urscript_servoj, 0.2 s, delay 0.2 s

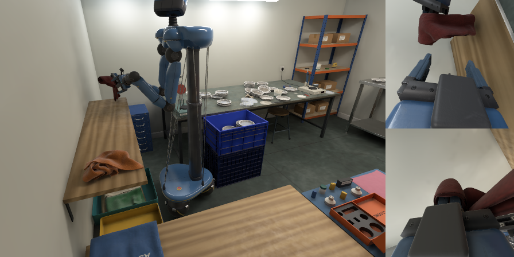R joints 0 0 123 58 -43 95, 586 -84 1306, 81 58 9, -40 66 -64, 8. L joints -2 3 140 41 -87 -115, 495 56 1284, 61 -67 -41, -28 30 -91, 87. Torso joints 840. Base. Camera 363 1708 1676, -24 -87 -44, -96 27 -2
servoj([-0.0052, 0.0084, 2.1455, 1.0045, -0.7555, 1.6563]) # right
rq_move(234) # right
servoj([-0.0315, 0.0557, 2.4406, 0.7155, -1.5144, -2.0098]) # left
rq_move(20) # left
set_torso([0.840])
set_base([0.000, 0.000, 0.0000])

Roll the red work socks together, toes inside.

servoj([-0.0017, 0.0719, 2.2188, 0.7894, -0.9906, 1.9083]) # right
rq_move(253) # right
set_base([0.000, 0.000, -0.0002])
